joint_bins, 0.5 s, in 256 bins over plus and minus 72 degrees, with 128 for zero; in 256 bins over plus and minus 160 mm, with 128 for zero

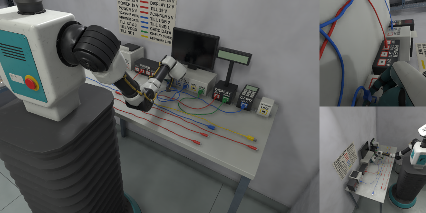R joints 30 5 72 42 -61 -104, 649 -181 39, 68 -9 -73, 15 99 2, 4, tips 16 33 124, 16 60 126, 7 45 63, -10 43 56, -22 41 51. Torso joints 433. Base. Camera -454 -552 695, 75 29 -59, 38 -92 3

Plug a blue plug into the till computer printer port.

131 128 125 128 125 122 0 130 142 120 131 114 119 128 128 129 128 128 128 128 128 128 128 128 128 128
